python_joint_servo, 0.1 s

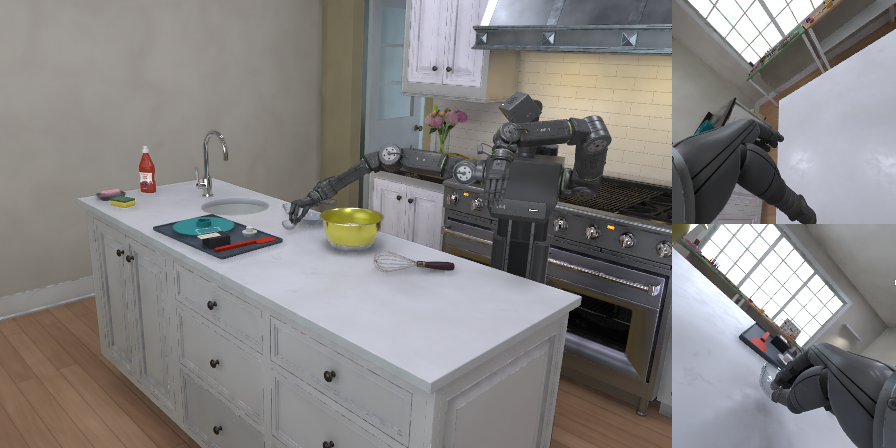R joints 6 100 -63 51 60 32 65, 350 -821 34, 45 -22 -86, 77 -39 50, 0, tips 13 34 104, 20 43 106, 6 45 105, -9 36 47, -18 35 43. L joints 134 6 -116 76 104 -68 66, 571 -34 275, 0 0 -100, -100 0 0, 81, tips 13 10 103, 18 -89 104, 3 -90 105, -11 -90 102, -24 -88 86. Torso joints 702. Base. Camera 2339 239 711, -87 -39 -29, -41 91 2
right.servo_j([0.096, 1.747, -1.101, 0.889, 1.046, 0.562, 1.129])
right.gripper.move(0.000)
right.move_thumb(0.013, 0.034, 0.104)
right.move_index(0.020, 0.043, 0.106)
right.move_middle(0.006, 0.045, 0.105)
right.move_ring(-0.009, 0.036, 0.047)
right.move_little(-0.018, 0.035, 0.043)
left.servo_j([2.345, 0.110, -2.025, 1.334, 1.814, -1.179, 1.148])
left.gripper.move(0.081)
left.move_thumb(0.013, 0.010, 0.103)
left.move_index(0.018, -0.089, 0.104)
left.move_middle(0.003, -0.090, 0.105)
left.move_ring(-0.011, -0.090, 0.102)
left.move_little(-0.024, -0.088, 0.086)
torso.move(0.702)
base.move(0.000, 0.000, 0.000)

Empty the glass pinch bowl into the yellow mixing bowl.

right.servo_j([0.101, 1.720, -1.098, 0.874, 1.048, 0.554, 1.107])
right.move_thumb(0.018, 0.065, 0.086)
right.move_index(0.015, 0.026, 0.097)
right.move_middle(0.003, 0.028, 0.093)
left.servo_j([2.344, 0.108, -2.025, 1.331, 1.815, -1.180, 1.146])
